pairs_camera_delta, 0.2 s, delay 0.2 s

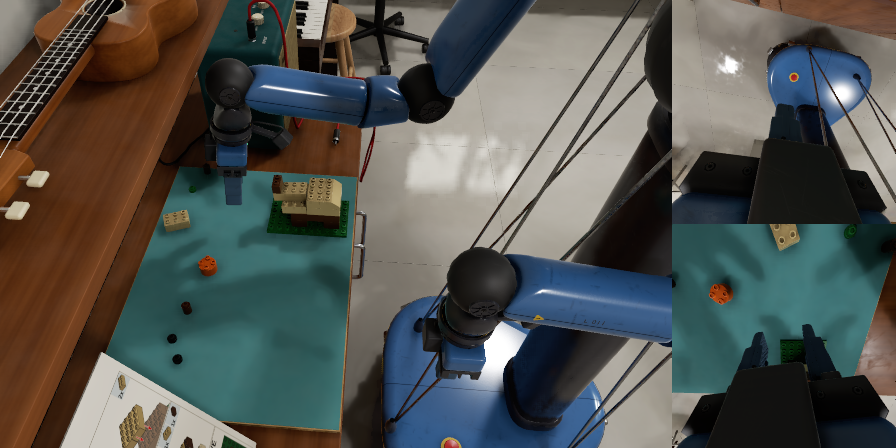R -189 -66 968, -11 68 73, -10 -74 67, 45. L 160 210 751, -1 65 76, 7 -75 65, 0. Base. Camera 1510, 1 -65 -76

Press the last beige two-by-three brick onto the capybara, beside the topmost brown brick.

R: position x=-86 y=+18 z=+34 rotation rx=-0.7 ry=-11.3 rz=-2.9 | L: position x=+0 y=+0 z=+0 grip=+1 | base forward=+0 left=+0 turn_left=+0.0
